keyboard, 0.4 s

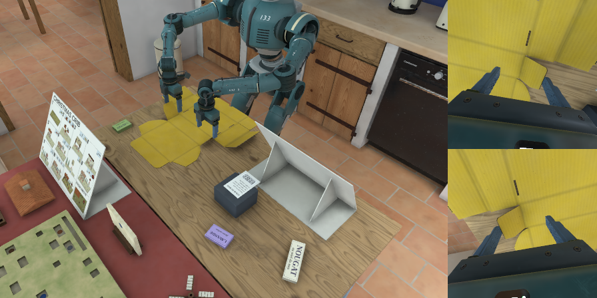R -232 944 1283, 1 100 -3, 67 -3 -74, 93. L -67 943 1104, -1 100 2, 69 2 -72, 89. Base. Camera 1816, 0 69 72, 100 0 0

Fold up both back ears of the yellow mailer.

R> d27 f17 s31 k13 l12 x53 L> a28 f17 w30 i13 j12 x49
